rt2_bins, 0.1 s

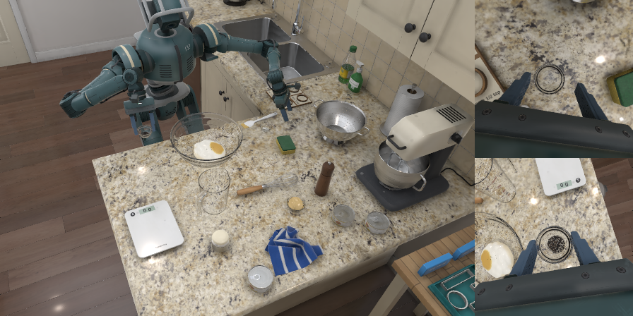R 447 -325 226, 49 -12 -86, -24 -97 1, 57. L 517 382 59, 33 25 -91, 61 -79 0, 76. Base. Camera 1566 -745 1240, -56 44 -70, 58 81 5

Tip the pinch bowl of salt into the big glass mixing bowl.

0 128 128 128 128 128 128 145 124 110 133 128 128 121 64 128 128 128
